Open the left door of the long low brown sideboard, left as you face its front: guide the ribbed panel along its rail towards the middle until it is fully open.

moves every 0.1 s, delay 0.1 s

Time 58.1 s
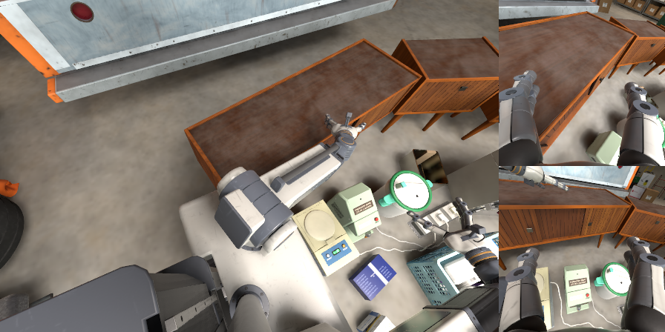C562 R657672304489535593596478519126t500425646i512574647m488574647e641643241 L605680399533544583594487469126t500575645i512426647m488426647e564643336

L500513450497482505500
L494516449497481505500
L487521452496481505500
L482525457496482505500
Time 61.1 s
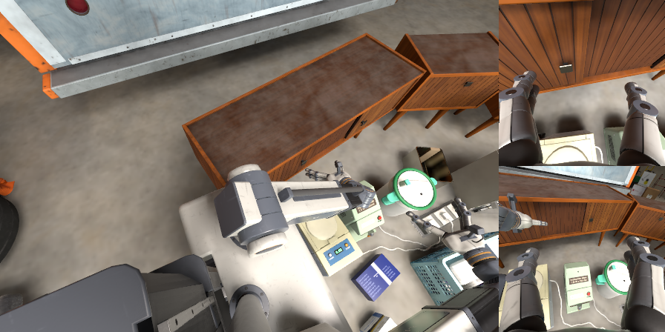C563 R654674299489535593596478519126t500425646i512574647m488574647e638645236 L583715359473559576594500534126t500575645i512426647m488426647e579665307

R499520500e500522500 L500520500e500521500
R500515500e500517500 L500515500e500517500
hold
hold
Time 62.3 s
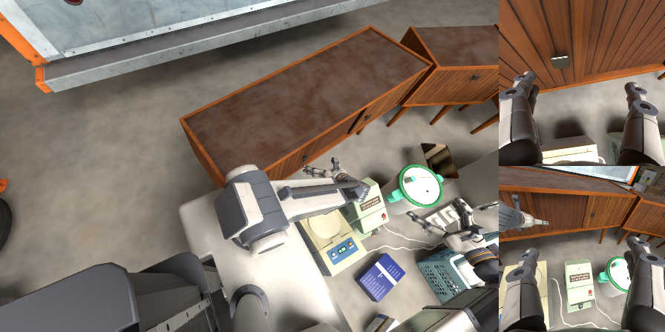C563 R657673299489535593596478519126t500425646i512574647m488574647e640644236 L583718366472559576594500534126t500575645i512426647m488426647e581667312

L495508518
L498506513
L500504510
L503502507
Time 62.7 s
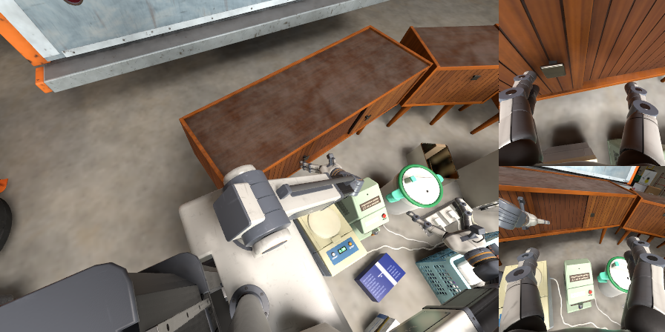C563 R657673299489535593596478519126t500425646i512574647m488574647e640644236 L581722373472559576594500534126t500575645i512426647m488426647e580670318

L506500506
L510499505501501500500
L513499506500503500500
L518498509500505500500
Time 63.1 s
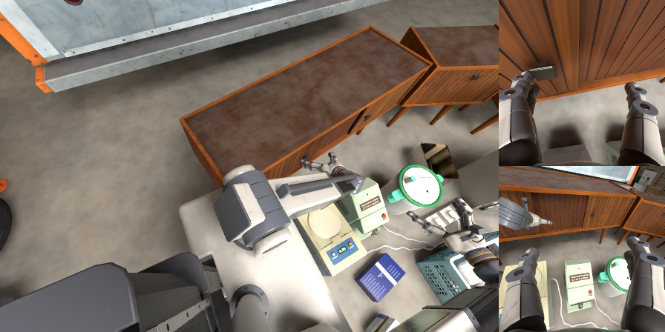C563 R657673299489535593596478519126t500425646i512574647m488574647e640644236 L584722375473559576594500533126t500575645i512421645m488426647e582671320

L523498512500507500500i500509504
L529498515501508500500i500513506
L532498517500509500500i500515506
L536497519500510500500i500517507
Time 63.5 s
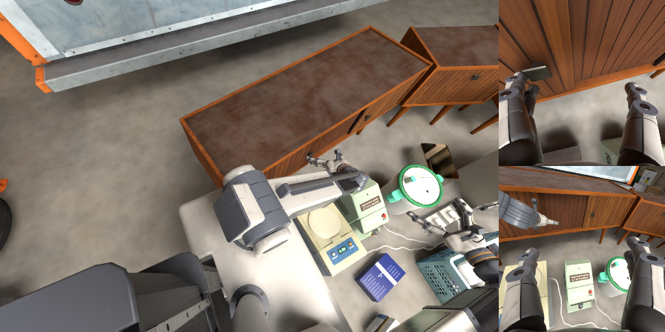C563 R657673299489535593596478519126t500425646i512574647m488574647e640644236 L594722380480558578597500525126t500575645i512416642m488426647e586672323

L538497520500511500500i500519507
L539498521500512500500i500519507
L539498521500512500500i500520507
L539498521500512500500i500519507
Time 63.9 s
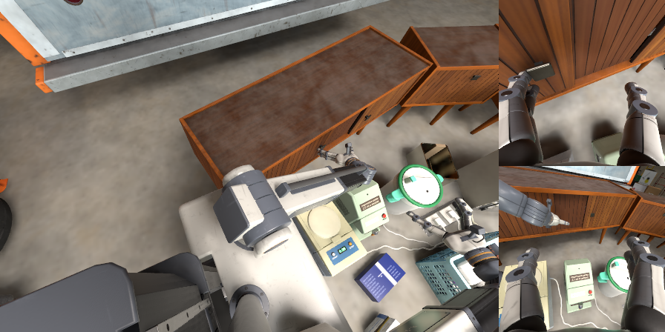C563 R657673299489535593596478519126t500425646i512574647m488574647e640644236 L608722388490559580599500512126t500575645i512421644m488426647e594673329

L539498521500512500500i500519507
L538498521501512500500
L538498520501512500500i500517506
L538498521500512500500
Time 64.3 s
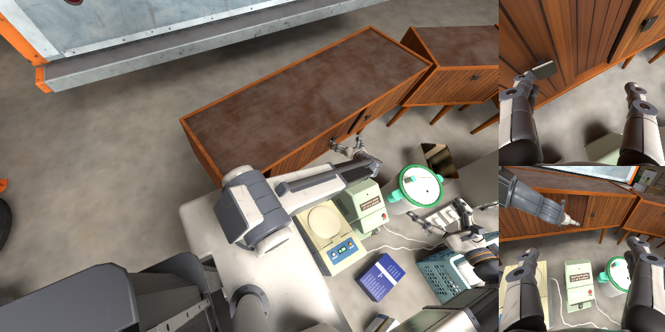C563 R657673299489535593596478519126t500425646i512574647m488574647e640644236 L623722396501558581600500498126t500575646i512426647m488426647e602674336

L538498521500512500500
L535498519500511499500
L531498517500510499500i500514504
L526498514500509499500
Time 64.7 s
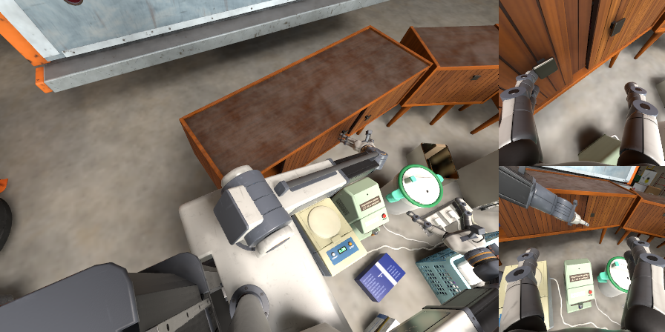C563 R657673299489535593596478519126t500425646i512574647m488574647e640644236 L637722404512559580599500485126t500575646i512428648m488426647e610674343

L522498512500508500500
L518498509500506500500i500512503
L514498507500505499500
L510498505500504499500
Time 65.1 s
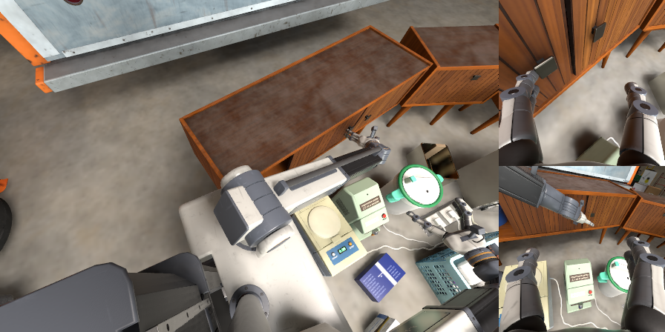C563 R657673299489535593596478519126t500425646i512574647m488574647e640644236 L645722408518559579597501477126t500575646i512428647m488426647e614674349

L508498503i500513504
hold
Li500517506
Li500519506
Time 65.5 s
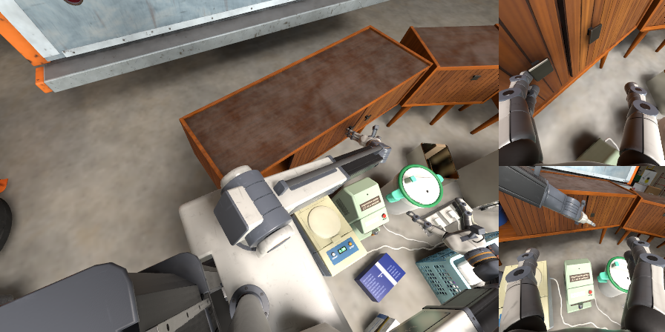C563 R657673299489535593596478519126t500425646i512574647m488574647e640644236 L646722409519559579597500477126t500575645i512422645m488426647e615675350

Li500520507
Li500521507
L500498498i500522507
L497498496i500523507
L494497492
L492497488i500520506
L493495482500502500500
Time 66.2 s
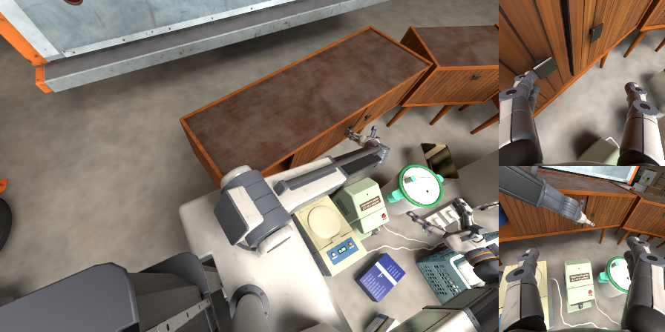C563 R657673299489535593596478519126t500425646i512574647m488574647e640644236 L645722408520559579597500476126t500575645i512429648m488426647e613674349

L494492477i500509502
L498488470i500491498
L502485463i500484496
L505483460i500485495
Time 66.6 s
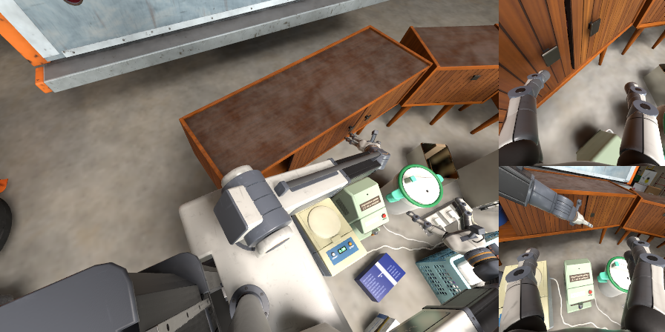C563 R657673299489535593596478519126t500425646i512574647m488574647e640644236 L643720399521559578597500474124t500575646i512442651m488426647e610672341

L506483461i500491497
R500499500 L506486469
L505489478i500498499
L503494488
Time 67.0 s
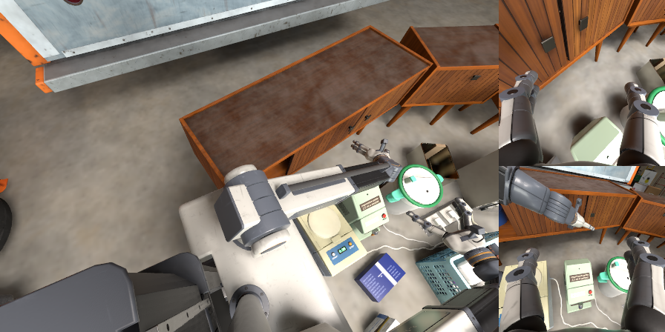C563 R657673299489535593596478519126t500425646i512574647m488574647e640644236 L645714384521559578597500474126t500575645i512427647m488426647e611666328

hold
hold
hold
L499498500
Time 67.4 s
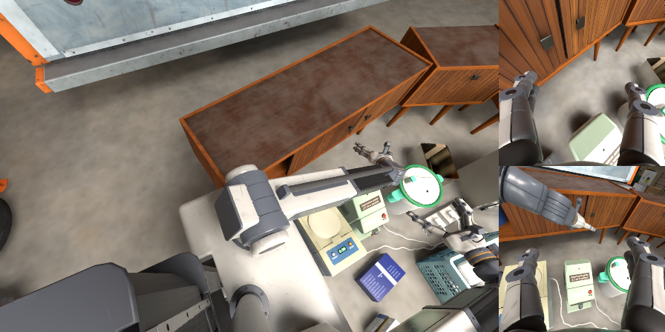C563 R657673299489535593596478519126t500425646i512574647m488574647e640644236 L646712381521559578597500474126t500575645i512427647m488426647e612665325

hold
hold
hold
hold
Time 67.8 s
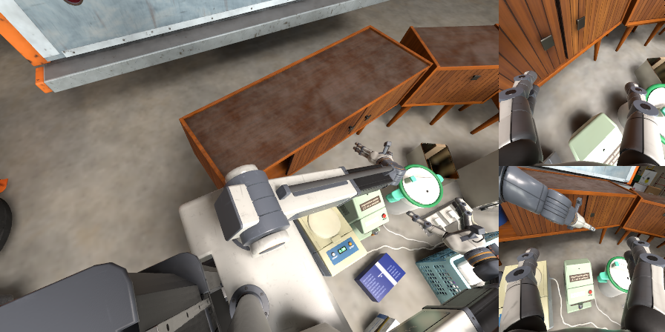C563 R657673299489535593596478519126t500425646i512574647m488574647e640644236 L646712381521559578597500474126t500575645i512426647m488426647e612665325

hold
hold
hold
hold
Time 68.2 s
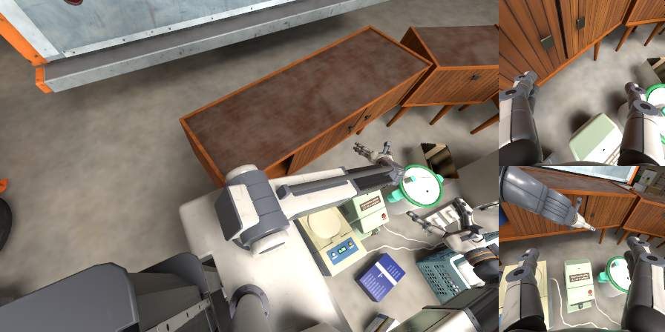C563 R657673299489535593596478519126t500425646i512574647m488574647e640644236 L646712381521559578597500474126t500575645i512426647m488426647e612665325

done
